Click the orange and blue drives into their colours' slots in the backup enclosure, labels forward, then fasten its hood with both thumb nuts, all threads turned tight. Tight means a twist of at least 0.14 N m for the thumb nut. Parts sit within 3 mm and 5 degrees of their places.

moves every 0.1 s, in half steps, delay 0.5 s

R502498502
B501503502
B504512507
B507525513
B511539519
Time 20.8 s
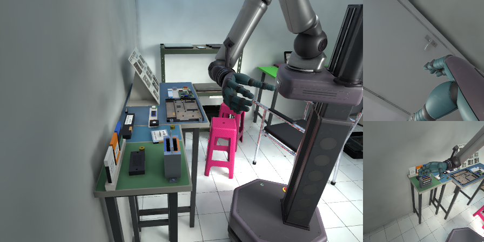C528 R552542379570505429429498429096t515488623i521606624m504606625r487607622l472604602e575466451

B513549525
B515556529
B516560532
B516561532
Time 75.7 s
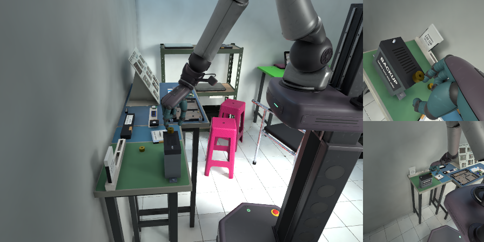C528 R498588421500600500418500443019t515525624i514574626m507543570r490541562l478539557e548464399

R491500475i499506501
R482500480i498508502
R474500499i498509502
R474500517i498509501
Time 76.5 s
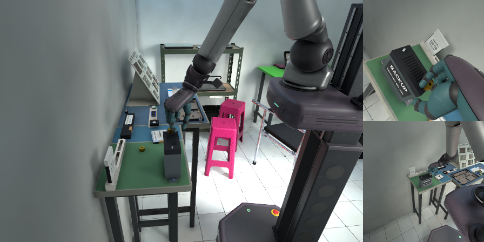C528 R501588414500600500418500443012t515525624i516562624m507543570r490541562l478539557e552463395

R517500532i501492500
R525500525i502490499
R531500507i502490499
R531500489i502491499
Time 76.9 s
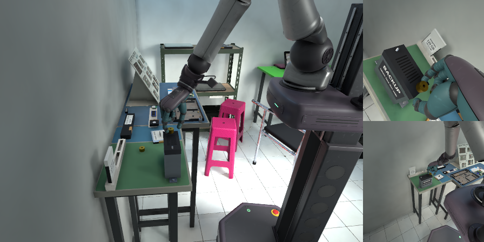C528 R496588416500600500418500443019t515525624i514576626m507543570r490541562l478539557e549464397

R521500474i501493499e514496481
R511500469i501497500
R503500468
R499500472i500504501
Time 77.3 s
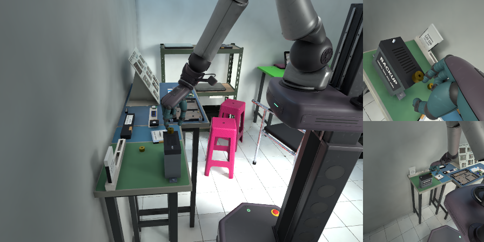C528 R498588421500600500418500443019t515525624i514574626m507543570r490541562l478539557e548464399

R491500475i499506501
R480498480i499508501
R474498497i499509501
R472498513i499509501
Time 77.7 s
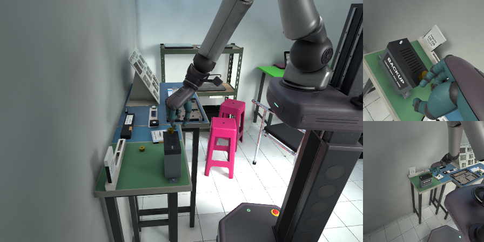C528 R501588419500600500418500443012t515525624i516562624m507543570r490541562l478539557e550463397

R472500515i498508501
R471500505
R480500498
Ri500498500m500500501r500500501l501500501
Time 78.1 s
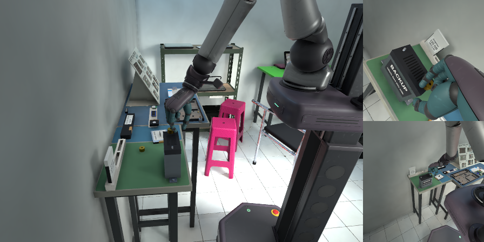C528 R500588414500600500418500443013t515525624i516562624m507543570r490541562l478539557e551463395

Ri500497500m500500502r500500502l501500502
Rt500499501
R502498502m500500502r500500502l500500502
Rm500500502r500500502
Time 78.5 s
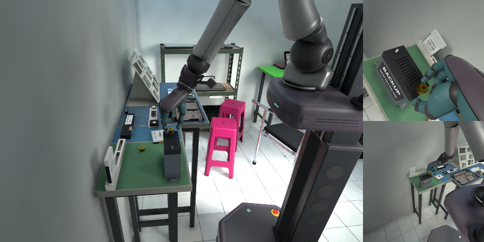C528 R495588415500600500418500443018t515525624i515573625m507543570r490541562l478539557e550465396

R516498500
R545498493i500499500m499501502
R546498499
R519498512e500500500
R486498535
